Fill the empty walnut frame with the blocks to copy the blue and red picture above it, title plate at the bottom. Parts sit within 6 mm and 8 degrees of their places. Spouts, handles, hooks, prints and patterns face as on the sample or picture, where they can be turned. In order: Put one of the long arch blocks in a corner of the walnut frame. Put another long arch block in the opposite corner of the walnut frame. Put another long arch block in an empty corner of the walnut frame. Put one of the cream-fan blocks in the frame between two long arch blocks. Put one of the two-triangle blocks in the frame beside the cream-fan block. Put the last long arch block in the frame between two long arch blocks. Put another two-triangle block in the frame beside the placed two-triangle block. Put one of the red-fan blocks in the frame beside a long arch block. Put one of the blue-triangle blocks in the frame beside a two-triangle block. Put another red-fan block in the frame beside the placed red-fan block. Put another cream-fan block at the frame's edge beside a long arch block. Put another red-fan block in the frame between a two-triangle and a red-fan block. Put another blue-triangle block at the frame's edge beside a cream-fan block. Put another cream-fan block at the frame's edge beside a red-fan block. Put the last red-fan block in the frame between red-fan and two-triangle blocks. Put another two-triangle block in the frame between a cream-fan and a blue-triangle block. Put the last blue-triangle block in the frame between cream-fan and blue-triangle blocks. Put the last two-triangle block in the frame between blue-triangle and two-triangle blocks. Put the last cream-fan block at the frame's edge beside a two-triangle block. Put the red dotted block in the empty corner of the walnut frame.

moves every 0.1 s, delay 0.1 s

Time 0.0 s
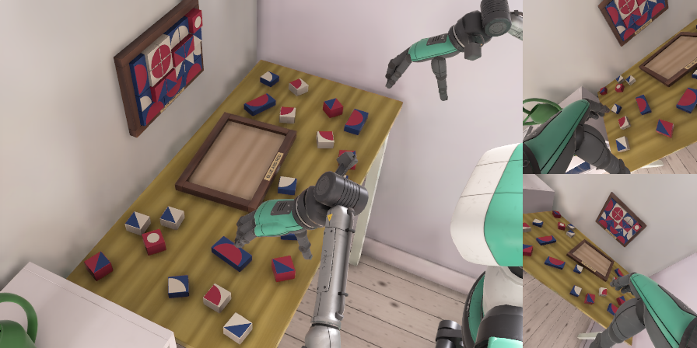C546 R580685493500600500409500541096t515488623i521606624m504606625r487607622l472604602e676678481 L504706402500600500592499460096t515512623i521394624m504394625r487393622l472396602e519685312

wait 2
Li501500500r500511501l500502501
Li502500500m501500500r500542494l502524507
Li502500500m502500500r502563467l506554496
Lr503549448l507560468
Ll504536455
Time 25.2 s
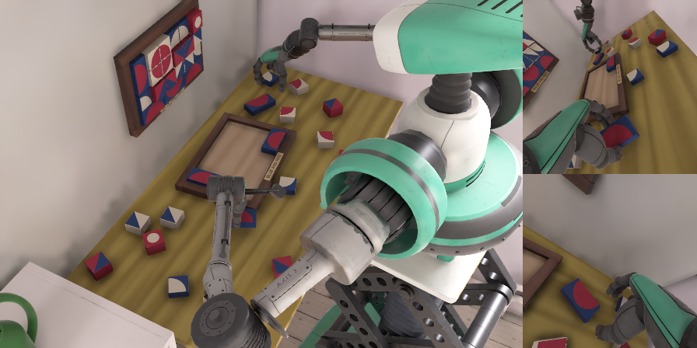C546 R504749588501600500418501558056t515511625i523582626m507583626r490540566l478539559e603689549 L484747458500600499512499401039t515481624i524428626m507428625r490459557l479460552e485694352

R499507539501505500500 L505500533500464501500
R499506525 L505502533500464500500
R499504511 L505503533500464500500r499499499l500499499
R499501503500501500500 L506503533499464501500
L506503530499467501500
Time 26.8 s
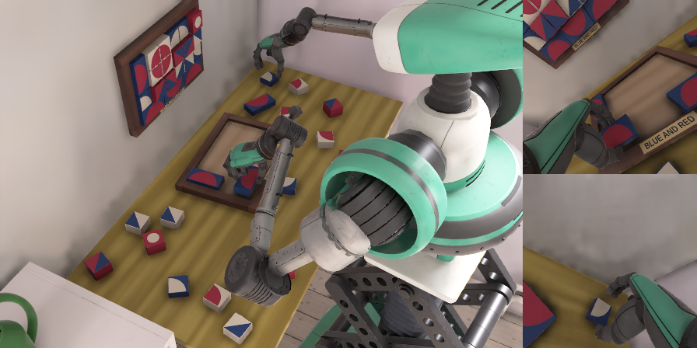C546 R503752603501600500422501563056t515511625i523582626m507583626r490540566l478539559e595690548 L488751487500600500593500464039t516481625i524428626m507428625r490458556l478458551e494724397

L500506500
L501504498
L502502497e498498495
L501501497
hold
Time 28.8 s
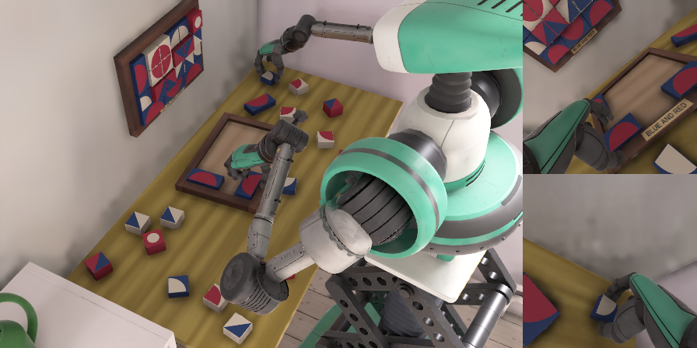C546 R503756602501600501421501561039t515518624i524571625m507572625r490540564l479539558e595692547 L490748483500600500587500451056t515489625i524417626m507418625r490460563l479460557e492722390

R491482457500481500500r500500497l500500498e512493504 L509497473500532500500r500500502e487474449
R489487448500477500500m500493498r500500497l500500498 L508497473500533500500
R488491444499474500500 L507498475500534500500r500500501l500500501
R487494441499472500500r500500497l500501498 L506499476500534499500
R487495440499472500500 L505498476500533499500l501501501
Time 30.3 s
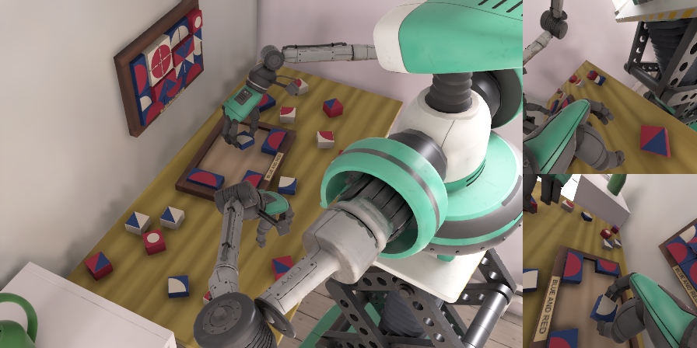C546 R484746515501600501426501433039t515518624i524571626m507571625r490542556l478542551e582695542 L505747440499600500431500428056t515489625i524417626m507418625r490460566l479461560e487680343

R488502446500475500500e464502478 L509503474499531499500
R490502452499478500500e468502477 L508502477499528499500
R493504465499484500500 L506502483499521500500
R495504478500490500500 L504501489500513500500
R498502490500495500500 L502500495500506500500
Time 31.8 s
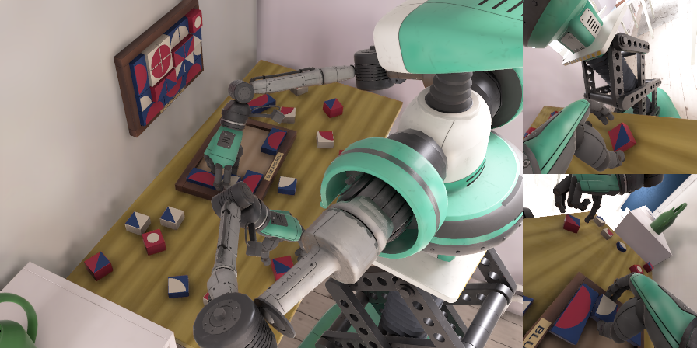C546 R477753487498600502464501407039t515518624i524571626m507571625r490543556l478542551e564699529 L509748425500600500403500477056t515489625i524417626m507418625r490460566l479461560e487681343

hold
hold
hold
R500500500t501507499i500497499m500497499 L501506500t500495500i500504500m500505500
R500501499t500499500i500499500m500499500 L501512499
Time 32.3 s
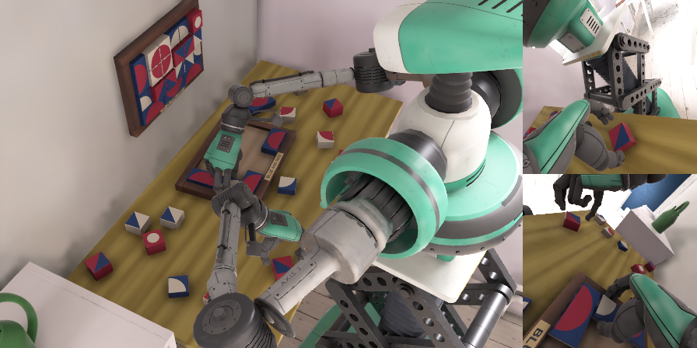C546 R477755486498600502464501407039t515518625i524571626m507571625r490543556l478542551e564699528 L509749426500600500403500477056t515489625i524418626m507418625r490460566l479461560e487681343

Ri500501500m500501500 L501513499i500505500m500505500
Rt500499500i500502500m500502500 L501511499t500496500i500506500m500505500
R500499500t500499500i500504500m500503500 L501507500t500496500i500506500m500505500
R500497500t500498500i500504500m500503500 Lt500496500i500506500m500505500
R500490500t500494500i500512500m500509500r500498504l500499503 Lt500500499i500507500m500501500
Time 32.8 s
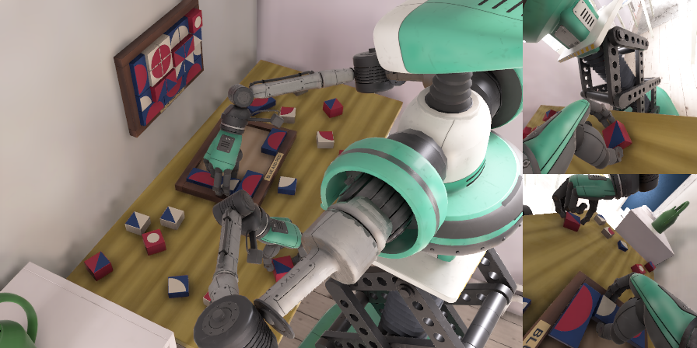C546 R477755486498600502464501407043t515515625i524572625m507573625r490543556l478542551e564699528 L510754425500600500403500477042t515483625i524426626m507426626r490460566l479461560e487683344

R501484501500501500500t500496500i500509500 L499499500t500496499i500503499m500502499
R502486506500505500500t500498500i500505500r500498507l501498506 L499498500t501490499i499504499m499504499r500499498l500499498
R503493513500509499500t500501500r500500504l500499503 L500497501t501484497i499505498m499506498r500500497l500500497
R505497525499517499500r500500503l500500503 L499493504500496500500t501485498r500500497l501500497
R507497535499524499500r500500502l500500502e527497521 L497489509500491500500i499508498m500507498r500500497l501500497
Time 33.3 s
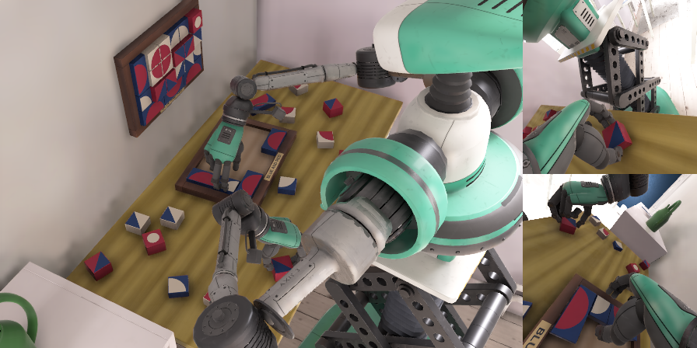C546 R478749489499600502455502411056t515511625i524582625m507582625r490541563l478540556e568698533 L510753426500600500403500476039t515481624i524428625m506428625r490460564l479461557e487683344

R510497543499530499500r500500502e533494524 L494488517500483500500i499508499r500500497
R511497547499533499500r500500502 L491488523500477500500r500500497l500500498
R511498549499534499500l501500501 L488488528500471500500r500500497l500500498
R510498549500534500500r500499501 L487488531500468500500
R510498549500535500500 L487489532501467500500r500499498l500499498
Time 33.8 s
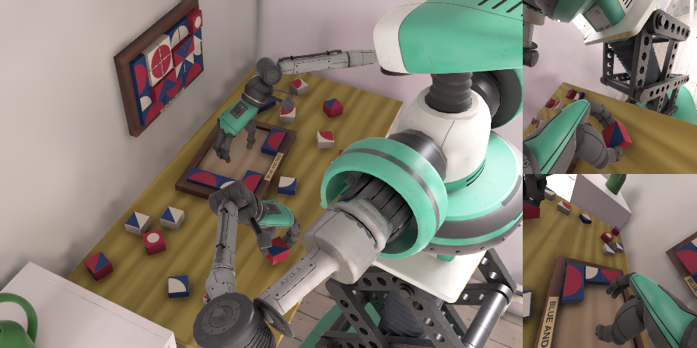C546 R482748511501600501416501445056t515511625i524582625m507582625r490541565l478540558e583696542 L506748435500600499416500445039t515482624i524428626m506428625r490460560l479461554e487682344

R511499548500535500500l500499501 L487490532501467500500
R511500548500535500500 L487491533501466500500
R511500549500534500500 L486492533501466500500r500499499l500499499
R510501549500534500500 L486494533500466501500
R511504549500535500500e508498502 L486495533500467501500
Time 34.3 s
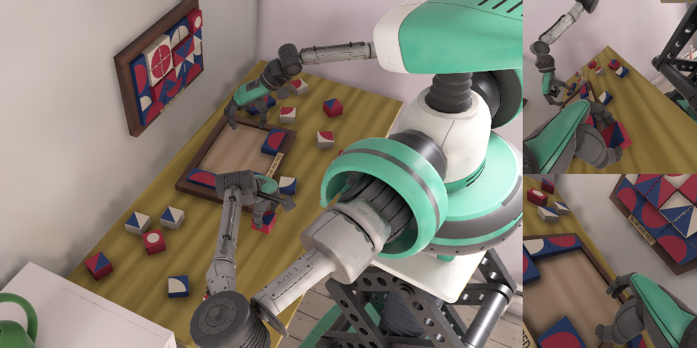C546 R488748537501600501400501506056t515511625i524582625m507582625r490540566l479539560e596694547 L498743452501600500464500407039t515482624i524428626m506428625r490459557l479459552e485686348

R511506548500535500500 L487497533500467501500r499499499l500499499
R510506548500534499500 L487499532500466501500e494528531
R509507544500532499500 L487501532500466501500
R508507539501528500500 L487501533500466501500
R506506529501521500500 L487502533500466501500
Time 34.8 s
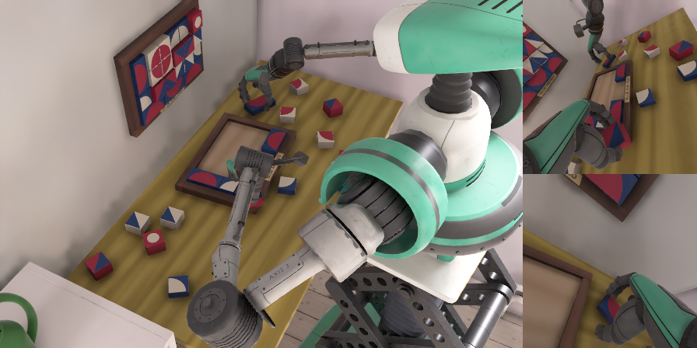C546 R494751565501600500426500568056t515511625i524582625m507582625r490540566l479539560e597695547 L490742472501600499530499405039t515482624i524428626m506428625r490458556l478458551e482704368

R504504518500514500500 L487502532500466501500
R502501508 L487502532500466501500
R501500502 L488502532500467501500
L489502530499469501500
L490502526499472501500
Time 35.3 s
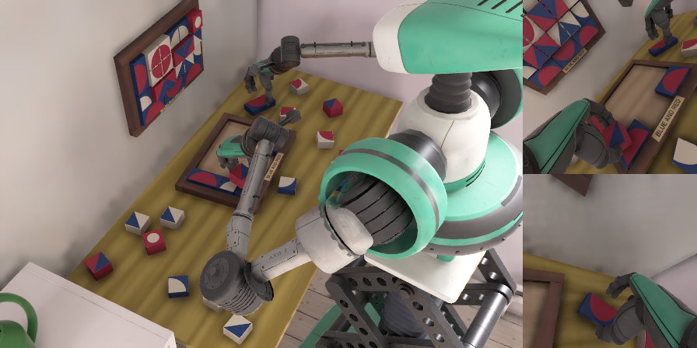C546 R496752572501600501439500579056t515511625i524582625m507582625r490540566l479539560e596696546 L483743489501600500580499440039t515482624i524428626m506428625r490458556l478458551e486716395

L492503519499480501500
L495505512500487501500e504500521
L498503505
L500501501500498501500
hold
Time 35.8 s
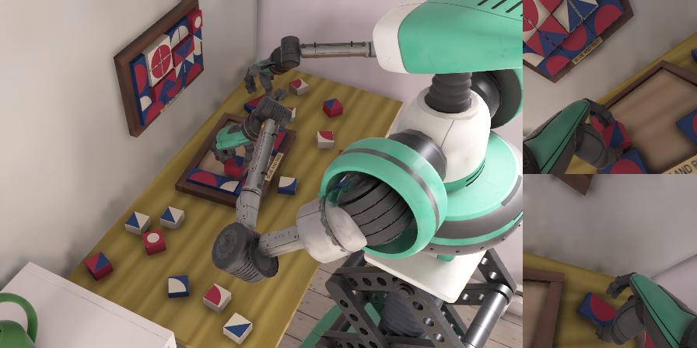C546 R496752572501600501439500579056t515511625i524582625m507582625r490540566l479539560e596696546 L480745496501600500593499464039t515482624i524428626m506428625r490458556l478458551e488717405

hold
L501502500500501501500
L501505500500502501500
L501510500
L500513499
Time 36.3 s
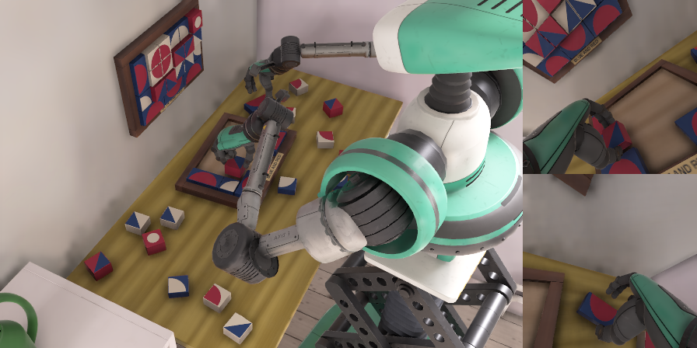C546 R496752572501600501439500579056t515511625i524582625m507582625r490540566l479539560e596696546 L481746496499600500593501462039t515482624i524428626m506428625r490458556l478458551e489717405

L501512498
L502508496
L502504497
hold
hold
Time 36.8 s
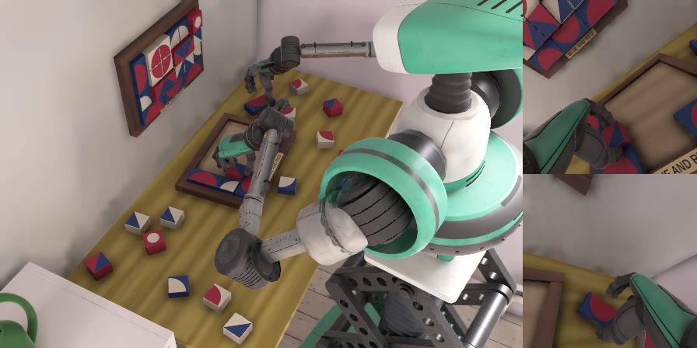C546 R496752572501600501439500579056t515511625i524582625m507582625r490540566l479539560e596696546 L481751495499600500593501462039t515482624i524428626m506428625r490458556l478458551e490719403

hold
R500507500500501499500t500505500i500495500m500495500 L500501499t500493499i500504499m500503499
R500513500 Lt500499500i500501500m500501500
R500515500t500505500i500495500m500495500 L500501499t500501500i500499500m500499500
R500511500t500504500i500495500m500495500 Lt500502500i500498500m500498500
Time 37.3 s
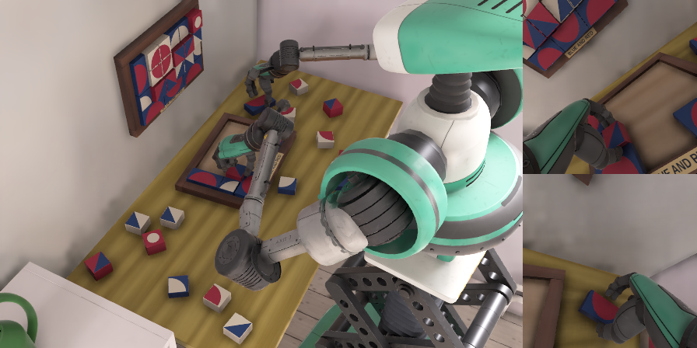C546 R496756572502600501439501580046t515516625i524577625m507577625r490540566l479539560e595697545 L481751495499600500593501462041t515483625i524427626m506427625r490458556l478458551e490719403

R500507500t500504500i500495500m500495500 L500499500t500502500i500498500m500498500
Rt500504500i500495500m500495500 L500497500t500503500i500497500m500497500
Rt500499500i500498500m499500500 L500490500t500508500i500492500m500492500r500500503l500502503
Rt500505499m499498499 L499484499t500505500r500501504l500501503
R501498499t501511498i500497499m500496499r500500497l501500498 L494486494500497500500t500502500r501503504l501502505
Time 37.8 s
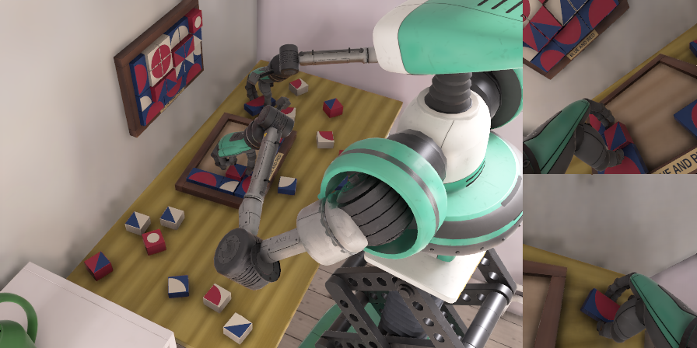C546 R496758572502600501439501579041t515517625i524573626m506574625r490540566l479539560e595698545 L481748495499600500593501462055t515489625i524419626m506419625r490458559l478459553e489718403

R501495499t501515497i499495499m500494498 L487491488500494500500r500501505l501500503
R500482494501498500500t501513498i499494499r500500497l501500497e503491504 L476495477500489500500r500500504l500500503
R500471487501496500500t501513498i499493499m500493498r500500497 L466496468500485499500r500499503l500500502
R500473475500494500500r500500497l501500497 L459497460500482499500r500500502e492494473
R501483465499492500500r500500497 L455498456500480499500r500500502l500500501e492493472
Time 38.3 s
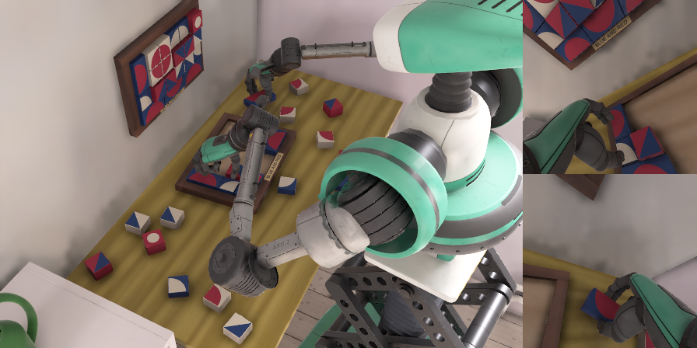C546 R496750568502600502436500577039t515520624i523573625m506573625r490540562l479539556e596695546 L469745484500600500598500480056t515489625i524418626m506418625r490460564l478460557e487717397

R500489458499490500500t500513498r500500497l500500498 L453499455500479500500l500500501e494493473
R500492455500489500500r500501497l500500498 L453500455499479500500e496493475
R501494453500488500500 L452501455499479500500e496492478
R501494452500488500500 L452501456500479501500l501501501
R501496452499488499500r499501499l500501499 L453502456500480501500
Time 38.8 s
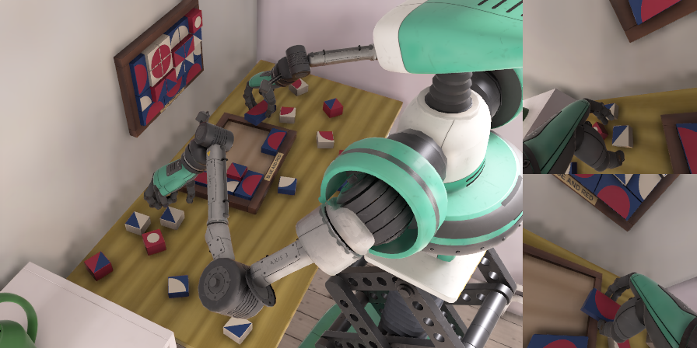C546 R496745545501600502423500563039t515519624i523573625m507573625r491540558l479539553e599695547 L444745460501600500598499518056t515489625i524418626m506418625r490460566l478460559e484713383

R500497452499488499500 L453503455500480500500
R500498452500488500500 L453504455500479500500
R501499453500488500500r500501499l500501499e491503497 L454505456499479501500e495491494
R501500456499489500500e490503497 L457504459499481501500
R500500462499491500500e490504496 L462504464500483500500
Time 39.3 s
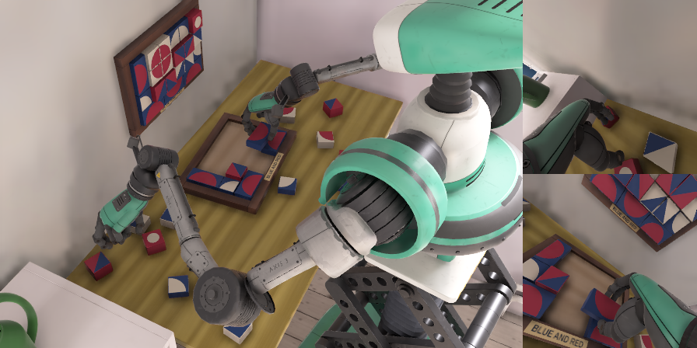C546 R496744517501600501410500543039t515519624i523573625m507573625r490542556l478541551e595697545 L416747434501600500583500556056t515489625i524418626m506418625r490460566l479461559e482708376

R500503472500493500500 L472503474500487500500
R500504482500496500500 L483501483500492501500
R501504491499498500500 L492500492
L498500498
hold
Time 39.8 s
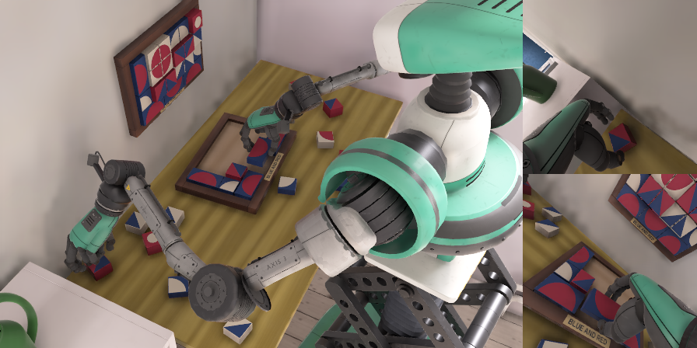C546 R496746508501600501407500537039t515519624i523573625m507573625r490542556l478541551e592699543 L407748426501600500574499567056t515489625i524418626m506418625r490460566l479461559e481707377

hold
R501503500
R501507500500501500500
R501514500
R501520499
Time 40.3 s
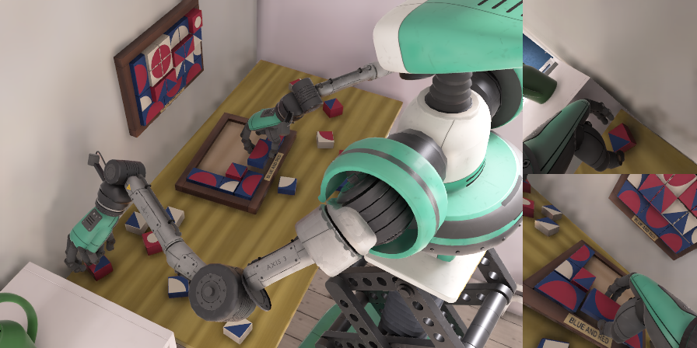C546 R497748508501600501407500537039t515519624i523573625m507573625r490542556l478541551e593700543 L408749426500600500574500567056t515489625i524418626m506418625r490460566l479461559e481707377

R502518499
R503511499
R502504499
hold
hold
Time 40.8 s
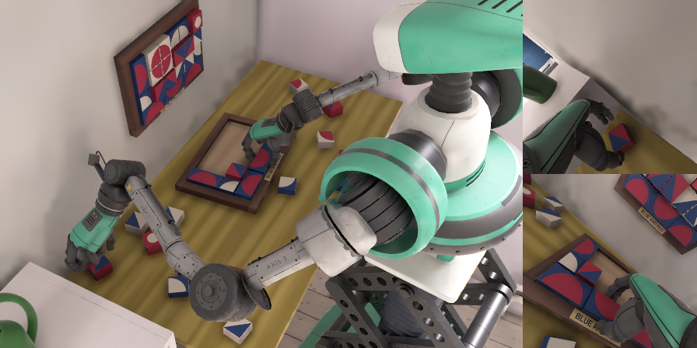C546 R497755508501600501407500537039t515519624i523573625m507573625r490542556l478541551e594703542 L408749426500600500575500567056t515489625i524418626m506418625r490460566l479461559e481707377

R500500500t501510498i500495499m500495499r500501500l500501500 L500507500500499500500t500497500i500502500m500503500
Rt500503500i500498500m500498500 L500513499t500495500i500505500m500505500
R501500500t500499500i500501500m500501500r500499500l500499500 L500514499t500495500m500505500
Rt500499500i500501500m500501500r500499500l500499500 L500511500t500496500i500505500m500505500
R501499500t500498500i500502500m500502500 L500507501t500496500i500506500m500505500
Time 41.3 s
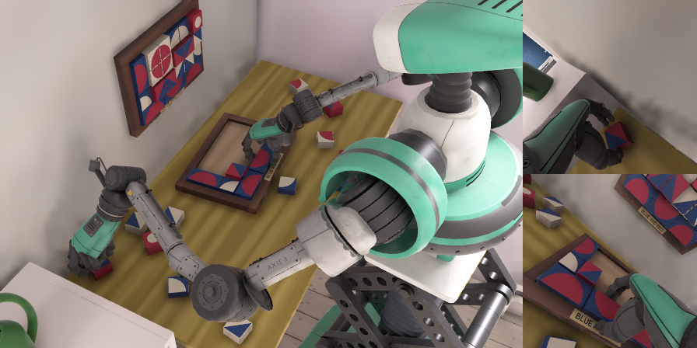C546 R498755508501600501407500537041t515518625i524574626m507575625r490542556l478541551e594703542 L407753426500600500574500567047t515484625i524422626m506423625r490460566l479461559e481708378

R500496500t500498500i500502500m500502500 Lt500496500i500506500m500505500
R500486500t500495500i500505500m500505500r500500501l501500501 Lt500496500i500506500m500505500
R500479500t500494500i500507500m500506500r500498503 Lt500497499i500502499m500501499
R501481504500496500500i500505500r500499505l501499505 L500498499t500491499i499503499m500503499r500500498l500500499
R503487509500490500500l500499504 L501496500t501486497i499505498m500505498r500500497l500500497
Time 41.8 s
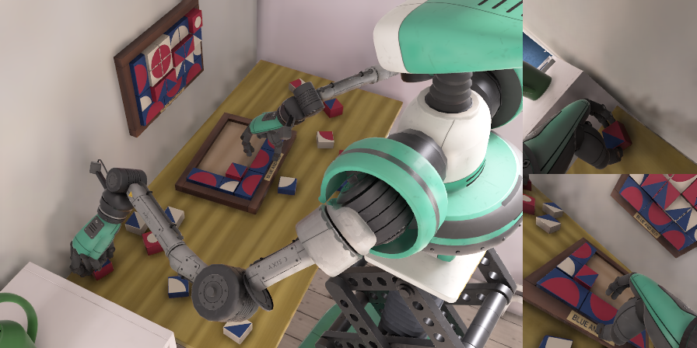C546 R498748508501600501406500535055t514512625i524582626m507581625r490540559l479540553e594700543 L407755426500600500574500567040t515482624i524427625m506427625r490460565l479461559e482709378

R507493517500482500500r500500503e519482512 L506490505500502499500i499506499r500500497l501500497
R509497524500476499500r500500502l500500502 L513483513500505500500t501487498i499508499m500507498r500500497
R511499530500470499500r500500502 L522474524500509500500r500500497l501499498
R512499533499467500500r500500502l500500502 L531471533499513500500r500500497l500500498
R512499534499466501500r500500502 L538479540499516500500t501486498r500500497l500500498e499500505
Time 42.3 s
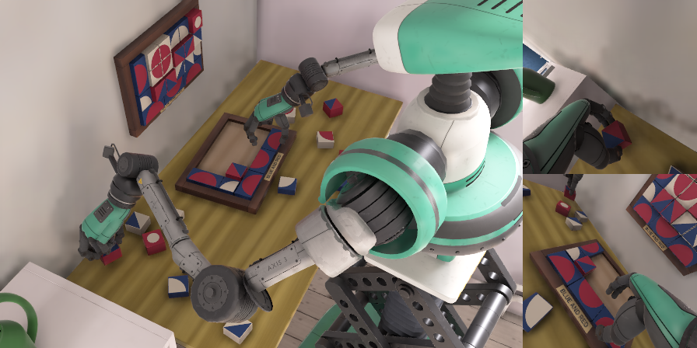C546 R502746519502600501400502496056t515511625i524582626m507582625r490540563l478540557e604692548 L414746433501600500580500560039t515481624i524428626m507427625r490460561l479460555e482708378

R512500534500466501500r500500502l500500502 L542489544500518500500r500499497l500500498
R511500535500465500500l501500501 L543494546500518499500
R511501534500465500500r500500501 L544496546500518499500r500499498l500499498
R511503532499465500500 L543496546500518500500
R512504532499465500500 L543496546501518500500e502505521
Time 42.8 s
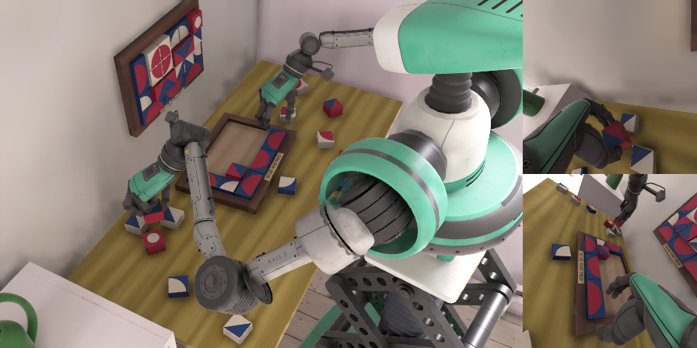C546 R509747539502600501426502433056t515511625i524582626m507582625r490540566l479540559e606688550 L439741459500600499596500528039t515481624i524428626m507428625r490459557l479459552e483712386

R511504533500464500500 L543497546501519500500r499499499l500499499e502504523
R511505532501465501500 L544497545500519499500e503504526
R510506530500468500500 L544499545500518499500e505504529
R510506527500472500500 L543499545500518500500e506503530
R507505519501479500500 L543501545500518500500e508503531
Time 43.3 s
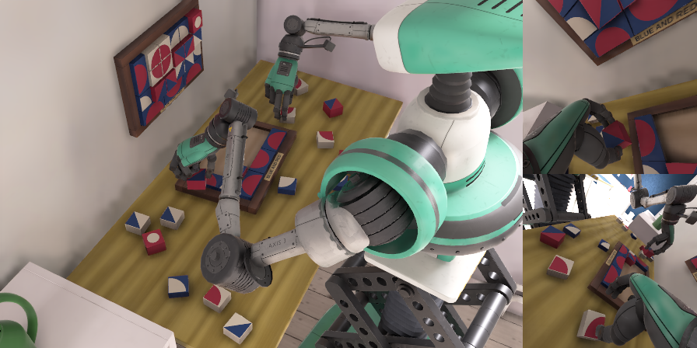C546 R514749554501600500472500404056t515511625i524582626m507582625r490540566l479540559e594689548 L460740481500600499600500497039t515481624i524428626m507428625r490458556l478459551e484713397

R505504512501486499500 L543502545501518500500e509502531
R502501506501493499500 L540502541501516500500e509501529
L535502536501515499500
R500500500 L526504527500511499500
L517504517500507500500
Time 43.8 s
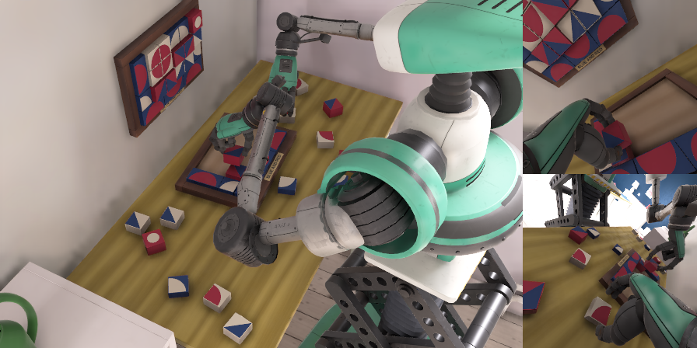C546 R516750559501600500490500401056t515511625i524582626m507582625r490540566l479540559e586688546 L481741503500600499595499468039t515481624i524428626m507428625r490458556l478459551e489714413

L508503508501503500500
hold
hold
L499499499
hold
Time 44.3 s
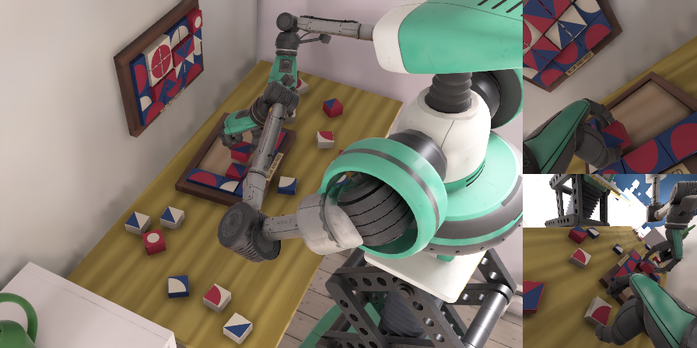C546 R516750559501600500489501401056t515511625i524582626m507582625r490540566l479540559e586688546 L484742506500600500593500464039t515481624i524428626m507428625r490458556l478459551e490715416

hold
L501502499
L501507499
L501515500
L500520500
L501519498
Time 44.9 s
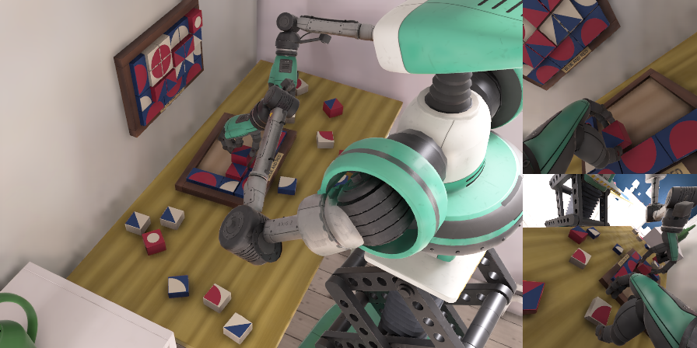C546 R516751559501600500489501401056t515511625i524582626m507582625r490540566l479540559e586688546 L484748506500600500593500464039t515481624i524428626m507428625r490458556l478459551e492717415

L502513497
L502506497
hold
hold
hold
R500507499t500505500i500495500m500495500 L501501500t501493499i500504499m500503499
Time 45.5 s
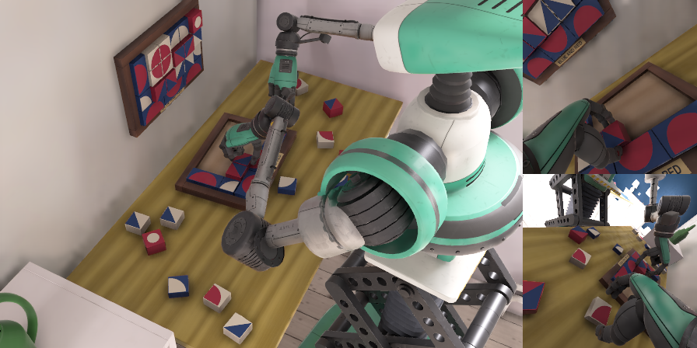C546 R516751559501600500489501401056t515511625i524582626m507582625r490540566l479540559e586688546 L485751505500600500593500464039t515481624i524428626m507428625r490458556l478459551e492718413

R501513499 Lt501500500i500501500m500501500
R501515499t500505500i500495500m500495500 Lt500501500i500499500m500499500
R500512500t500504500i500495500m500495500 Lt500502500i500498500m500498500
R500507500t500504500i500495500m500495500 L500499500t500502500i500498500m500498500
Rt500504500i500494500m500495500 L500497500t500503500i500497500m500497500
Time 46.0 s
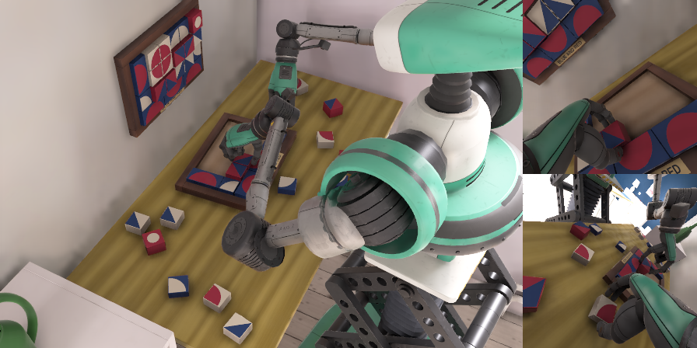C546 R516756559501600500489500401044t515517625i524576626m507575625r490540566l479540559e585691545 L485751505500600500593500464042t515483624i524426626m507426625r490458556l478459551e492718413

R500500500t501500500i500499500m500499500 L500490500t500508500i500492500m500493500r500501504l500500502
Rt501505499i500498499m500498499 L501484498t500505500l500501503e494494501
R500499500t501511498i499496499m499496498r500500497l500500498 L501486492500503500500r500503504l501502506
R499495499t501514498i499494499m499494498 L500491482500508500500r500501505
R496481495500504500500r500500497l501500497 L499495466500515500500l500500503
